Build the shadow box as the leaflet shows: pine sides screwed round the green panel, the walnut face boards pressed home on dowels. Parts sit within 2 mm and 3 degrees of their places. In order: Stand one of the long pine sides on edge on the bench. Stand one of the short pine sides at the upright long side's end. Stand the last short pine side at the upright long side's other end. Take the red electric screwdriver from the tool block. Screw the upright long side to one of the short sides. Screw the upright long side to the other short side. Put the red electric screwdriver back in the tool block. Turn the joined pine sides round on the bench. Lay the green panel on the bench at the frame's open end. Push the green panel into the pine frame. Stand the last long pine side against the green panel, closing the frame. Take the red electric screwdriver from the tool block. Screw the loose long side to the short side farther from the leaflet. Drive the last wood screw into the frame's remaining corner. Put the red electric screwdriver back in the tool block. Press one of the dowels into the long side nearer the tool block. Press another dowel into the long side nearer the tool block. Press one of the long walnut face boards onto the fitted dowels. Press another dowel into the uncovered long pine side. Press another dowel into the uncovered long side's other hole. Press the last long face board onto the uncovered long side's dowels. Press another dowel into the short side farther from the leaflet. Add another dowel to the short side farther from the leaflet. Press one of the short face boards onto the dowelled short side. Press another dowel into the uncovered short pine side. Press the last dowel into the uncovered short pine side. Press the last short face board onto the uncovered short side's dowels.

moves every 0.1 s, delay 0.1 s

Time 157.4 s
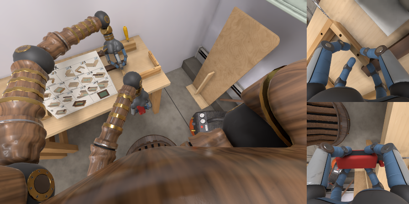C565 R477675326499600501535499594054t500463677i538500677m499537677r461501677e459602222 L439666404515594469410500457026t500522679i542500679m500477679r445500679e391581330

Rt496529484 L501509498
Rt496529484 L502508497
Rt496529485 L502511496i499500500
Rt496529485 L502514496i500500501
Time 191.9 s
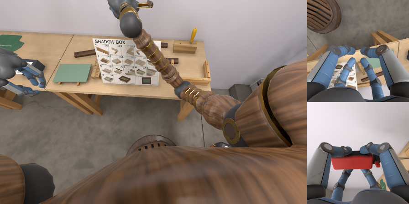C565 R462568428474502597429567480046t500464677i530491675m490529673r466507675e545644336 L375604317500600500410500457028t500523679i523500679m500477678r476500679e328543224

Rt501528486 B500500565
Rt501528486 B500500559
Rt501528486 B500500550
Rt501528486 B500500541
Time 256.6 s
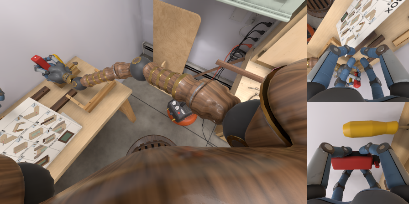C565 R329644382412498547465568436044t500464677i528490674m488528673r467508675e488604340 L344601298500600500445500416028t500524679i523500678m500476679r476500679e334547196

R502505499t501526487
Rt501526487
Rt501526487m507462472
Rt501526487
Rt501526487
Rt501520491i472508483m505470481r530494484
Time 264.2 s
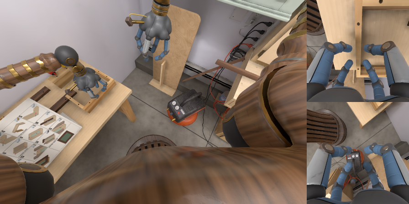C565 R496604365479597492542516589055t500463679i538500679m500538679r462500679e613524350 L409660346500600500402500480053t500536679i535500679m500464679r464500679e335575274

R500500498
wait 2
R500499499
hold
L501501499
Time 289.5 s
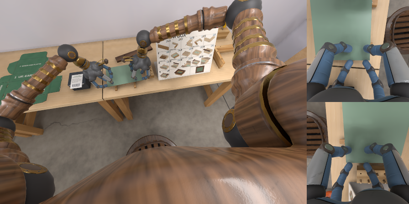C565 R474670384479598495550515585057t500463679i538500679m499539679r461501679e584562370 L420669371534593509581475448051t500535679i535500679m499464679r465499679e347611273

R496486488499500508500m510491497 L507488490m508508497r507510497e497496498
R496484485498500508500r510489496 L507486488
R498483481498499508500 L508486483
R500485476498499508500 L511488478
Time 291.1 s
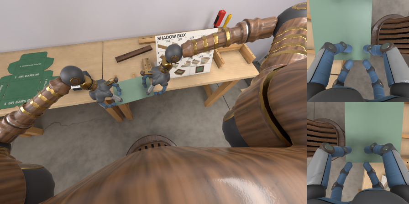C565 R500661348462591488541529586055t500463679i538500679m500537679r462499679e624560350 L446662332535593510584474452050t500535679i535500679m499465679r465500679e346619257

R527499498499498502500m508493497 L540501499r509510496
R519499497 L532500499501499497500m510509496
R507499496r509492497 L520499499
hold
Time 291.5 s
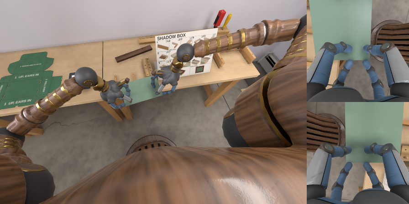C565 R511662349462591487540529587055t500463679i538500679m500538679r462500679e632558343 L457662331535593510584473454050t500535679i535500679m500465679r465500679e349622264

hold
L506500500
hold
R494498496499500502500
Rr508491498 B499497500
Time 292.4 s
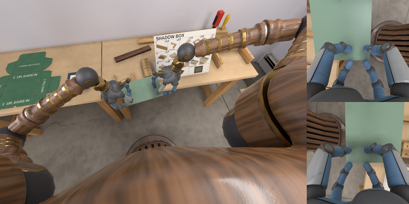C565 R512661349463592486540530587056t500463679i538500679m500538679r462500679e636557342 L458663331536593510584472453050t500535679i535500679m500465679r465500679e353622266

Rr509491497 B496464494
B495458493
B495453492
B495449491
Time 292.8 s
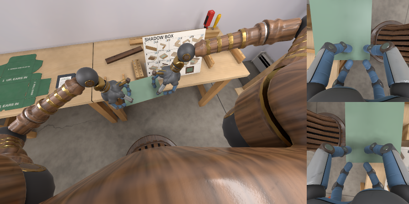C565 R512661349463592486540530587056t500463679i538500679m500538679r462500679e636557342 L458662331536593510584472453050t500535679i535500679m500465679r465500679e354622266

B495445491
B494441490
B493438489
B493435489
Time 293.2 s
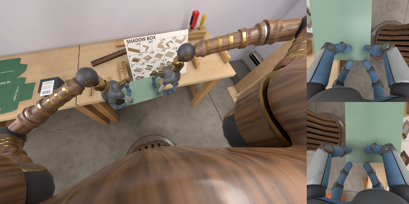C565 R511661349463592486540530587056t500463679i538500679m500538679r462500679e637557342 L458663331536593510584472454050t500535679i535500679m500465679r465500679e354622266

Lr508511496 B493433489
Rr509491496 B493432489
B492432488
Rm508490497 B492432488
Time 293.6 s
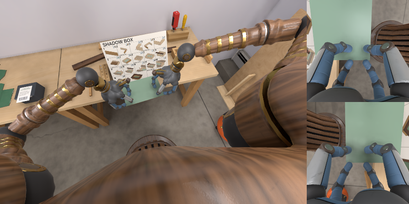C565 R511661349462592486540530587056t500463679i538500679m500538679r462500679e633557342 L457662331536593510584473454050t500535679i535500679m500465679r465500678e350622265

B493433489
Lm509508496r508510497 B494435489
B493438489
Rr509491497 B493440490
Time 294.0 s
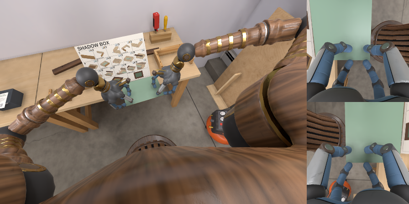C565 R511661349462592486540530587056t500463679i538500679m500538679r462500678e632557342 L457662331536593510584473454050t500535679i535500679m500465679r465500678e350622265

Lm509508497r508510498 B494444491
B495448491
B495453492
L504500500501500498500 B496458493
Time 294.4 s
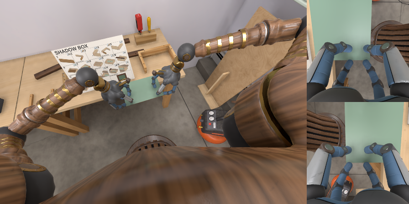C565 R511661349462592486540530587056t500463679i538500679m500538679r462500679e632557342 L457662331536593510584473453050t500535679i535500679m500465679r465500679e350622265

B496464494
Rr509491497 B497469495
B497476496
L505499500 B498482497
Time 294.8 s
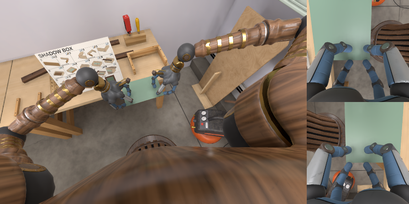C565 R511661349462591486540530587055t500463679i538500679m500538679r462500679e633557342 L457662331536593510584473453050t500535679i535500679m500465679r465500679e351622265

B499489498
hold
Lr508509497
hold
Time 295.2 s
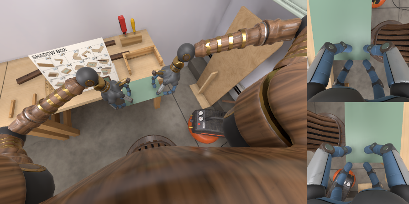C565 R511661349462591486540530587055t500463679i538500679m500538679r462500679e632557342 L457662331535593510584473453050t500535679i535500679m500465679r465500679e349622265

Rm508490496
hold
hold
hold
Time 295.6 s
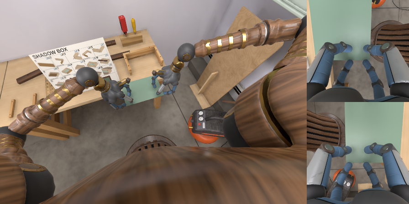C565 R511661349462592486540530587055t500463679i538500679m500538679r462500679e633557342 L457662331536593510584473453050t500535679i535500679m500465679r465500679e350622265

Rr510491497 Lm509508497
hold
R495499501 L508499505
R500499510500499502500 L513499513
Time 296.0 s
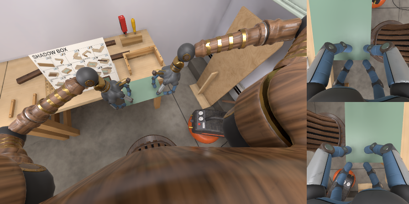C565 R512661350462592486540530587055t500463679i538500679m500538679r462500679e633557342 L458662332536593510584473453050t500535679i535500679m500465679r465500679e351622266

R506499520500498503500 L519500522501499498500
R510499528 L523500529
R512499532500498503500 L526499532502498499500
R512499533r509492497 L526499533
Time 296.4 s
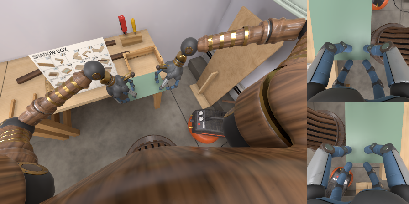C565 R518662362462591485538530588055t500463679i538500679m500538679r462499679e635557339 L465663344535593511585473455051t500535679i535500679m500465679r465500679e357623279

R511501532500499502500 L525500534502498498500m510509498e520498532
R511503532500498502500m508491497 L525502533
R508510527 L522510528502499498500
R503521518 L517522520
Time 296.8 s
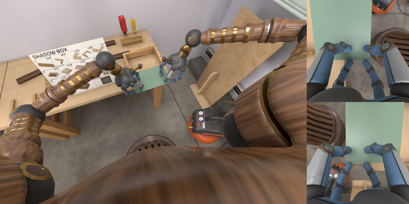C565 R525663376462591485536530588055t500463679i538500679m500538679r463499679e636559338 L472664356534593511586474457050t500535679i535500679m500465680r465500679e363621289

R498527509 L511527512m510509496r508510497
R493525503501500503500 L506525507e506512496
R491518500 L504519504e504508496
R491510500r509493497 L504511503e503506497
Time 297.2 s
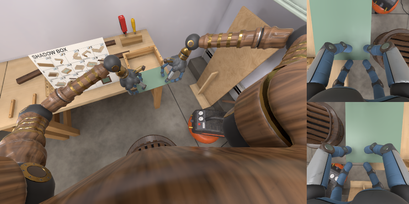C565 R527675381461591485535530589055t500463679i538500679m500538679r463500679e634568339 L474675361534593512586474457050t500535679i535500679m500465679r465500679e368625290

R491504498 L504505503
L505502501501500498500m509508496
R492499496 L505499500
hold
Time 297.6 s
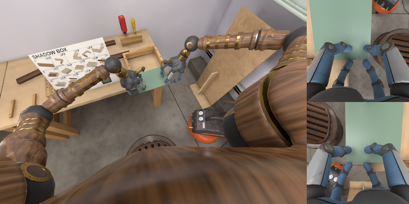C565 R527676382461591485535529589055t500463679i538500679m500538679r463500679e634569340 L474677362534593512587474457050t500535679i535500679m500466679r465500679e368626290

Lr508509497
Rm507491496r508493498
R492499495
R491499495499501502500 L503499502501501498500
R490500494499502502500 L501500503501503498500
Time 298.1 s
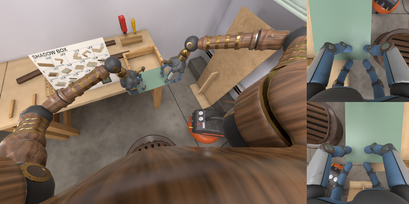C565 R527676382461591486536529588055t500463679i538500679m500538679r462500679e634569340 L473677362534593512586474457050t500535679i535500679m500466679r465500679e368626290

R489500493499503502500r508493497 L500500504501504498500m509507497
R489499494499503502500 L500499504500503498500
R489499495500502502500 L501499504500503498500
R490499496500502502500m507491497 L502500503
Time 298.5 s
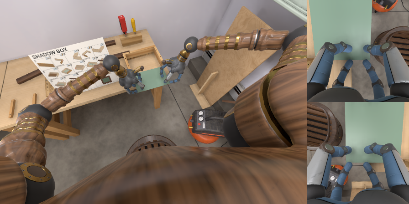C565 R525677381461591487540530587055t500463679i538500679m500538678r462500679e634569340 L471677364535593510584474453050t500535679i535500679m500466679r465500679e367624291

R490499497 L503500502r508508497
R491499498 L504500502
R491499498 L504500502
R491499498 L504500502
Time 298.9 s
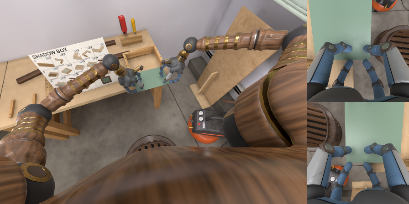C565 R525677382461591487541530586055t500463679i538500679m500538679r462500679e633569341 L471678365535593510584474452050t500535679i535500679m500466678r465500679e367624291

hold
R492499497 L505499501m508507497
R492499498 L505499501
R491499498 L504500502
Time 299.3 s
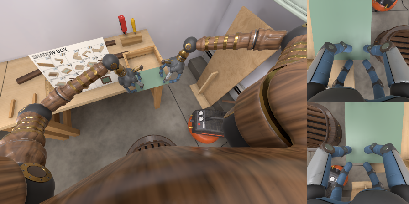C565 R525678383461591487541530586055t500463679i538500679m500538679r462500679e633570341 L470678366535593510584474452050t500535679i535500679m500466679r465500679e367624291

R491499498 Lr508508496
Rm507491498r508493497 L505500501m508506498
R492499497 L505500501
Lr508508497
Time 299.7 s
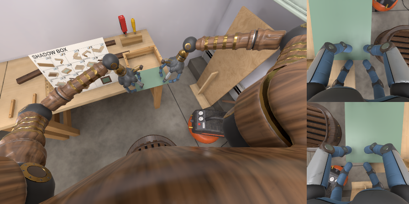C565 R524678384461591488541529586055t500463679i538500679m500537679r462500679e632570342 L470678367535593510584474452050t500535679i535500679m500466678r465500678e367624292

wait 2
R491498496 L504499500
R490497497499499501500 L503499501
R489496497 L502499501m508505499
R488496498m507492497r509494497 L501499501501500497500r508507497
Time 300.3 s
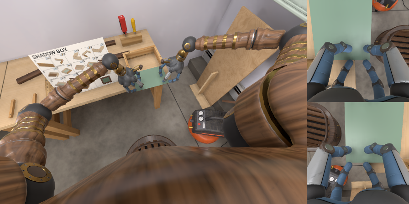C565 R523677384461591488541529586055t500463679i538500679m500537679r462500679e631569342 L469678367535593510584474452050t500535679i535500679m500466678r465500679e367624291

R489498498
R492499499499498502500 L505500500500499498500
R493499499 L507500500
R493499499499498502500
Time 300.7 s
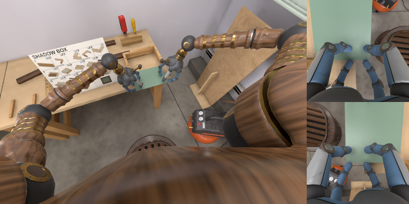C565 R523677385461591487540529587055t500463679i538500679m500538679r462500679e631570343 L469678368535593510584474454050t500535679i535500679m500466679r465500679e367624291

L506500500500500498500
R493499498499499502500 L506500500500499498500
R493499498
R493499498499498502500 L506500500
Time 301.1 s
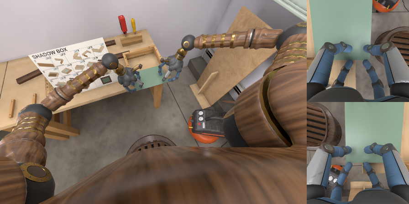C565 R523678386461591486539530587055t500463679i538500679m500538679r462500679e630570344 L469678368535593511585474455050t500535679i535500679m500466679r465500679e368624291

R493499498 L506500500500500498500m507504499
L506500500r508507498e502499504
R493499497499499502500 L506500500500500498500e502499503
R493499497r510494496
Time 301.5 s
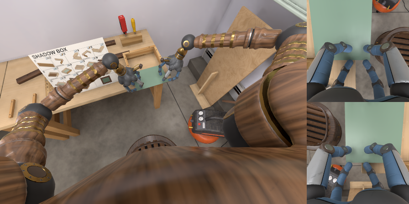C565 R523678387461591486538530588055t500463679i538500679m500537679r462500679e630571344 L470678368534593511585474455050t500535679i535500679m500466679r465500679e368624292

R493499497499499502500
L506500499501500498500r509507497
R492499496499499502500m508493498 Lr509507496
L505499500500500498500
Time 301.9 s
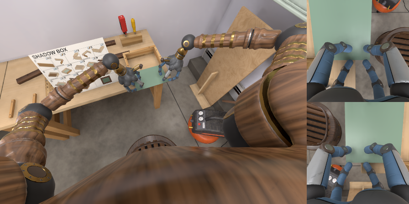C565 R523678387461591485537530588055t500463679i538500679m500537678r462500679e630571344 L470678368534593511586474456050t500535679i535500679m500465679r465499679e368624292

hold
hold
R492499497 L505500501r509508496
R492498499m508494498 L505499502500500498500
R491498502498499502500 L505499504r509508496
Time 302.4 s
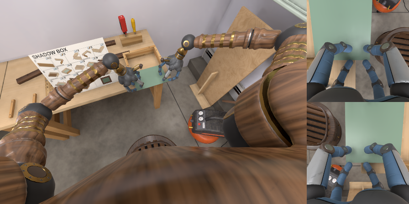C565 R523678387461591485537530588055t500463679i538500679m500537678r462500679e630572344 L470678369534593511586474456050t500535679i535500679m500465679r465499679e368624292

R491498504498498501500m507494498 L504499506
R489498507 L502499510500500497500
R487498509 L500500513r509508496
R487499510m507494499 L499500515500500498500
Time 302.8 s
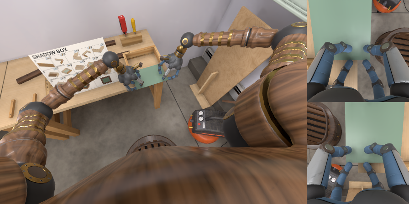C565 R522677391462591484536531588055t500463679i538500679m500538678r462500679e626572347 L469678372535593511586473457050t500535679i535500679m500465679r465500679e369623294

R487499511 L500499515
R487499511 L500500515
R487499511 L499500515e504495509
R486499511 L499499515
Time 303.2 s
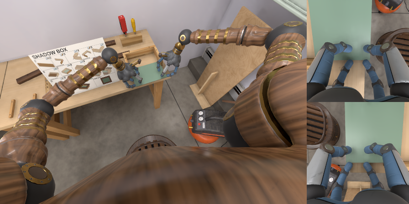C565 R520678398462591484537531588055t500463679i538500679m500537678r462500679e622574350 L467678379534593510586473457050t500535679i535500679m500466679r465500679e370621297

R486498511 L499499515
R488499508 L501499513
R489499505 L502500510
R490499501m506494499 L503500505
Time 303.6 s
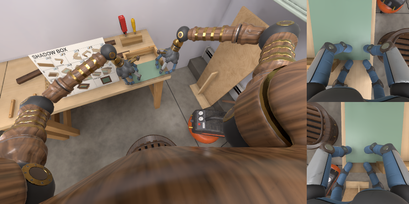C565 R518677403462591484536531588055t500463679i538500679m500537679r462500679e619575352 L465678384534593510586473457050t500535679i535500679m500466679r465500679e371619299

Lm507503499
L505499500
Rm506495499 Lr509507495
Rt500497500i503500500m506498499r507494497 Lt500503500i503500500m507500499r507507496
R494499496t500492500i508500500m506504499r500494497 L504499499t500508500i508500500m507494500r500508496
R496499497m506506499r499494497 L503499499501500499500t500510500i511500500m507489500r496508497
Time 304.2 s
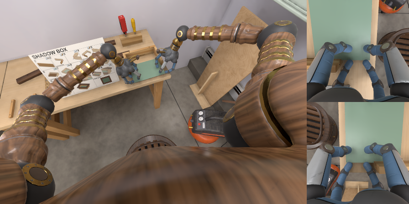C565 R517677405462591484536530588058t500461679i539500679m500538678r462500678e618575352 L464678385534593511586473457053t500537679i536500679m500464678r465500678e371619299

R498499498500500502500t500495500m506506500r497494498 L501499498502500499500m507488501r494508498
R501499499500500502500m505506501r497494500 L499499497m505490500r494507499
R504498499500500502500m502505501r497496501 L497499495501500500500r495504500
R506498500m501504501r497498501 L497499495m502497500r496503501
